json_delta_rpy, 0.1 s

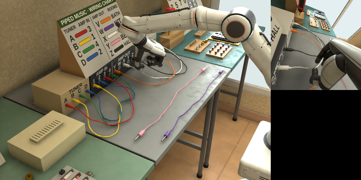R 725 -73 69, 19 -7 -98, -41 -91 -2, 8, tips 24 46 155, 25 87 157, 9 63 101, -14 56 89, -31 57 81. Base. Camera 29 1137 800, 45 -72 -52, -85 -53 0

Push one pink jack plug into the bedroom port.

{"arm": {"position": {"x": -17.6, "y": -19.8, "z": -2.1}, "rotation": {"roll": 0.1, "pitch": 0.1, "yaw": -6.3}, "middle": {"middle_x": -0.1, "middle_y": -0.6, "middle_z": 1.0}}}
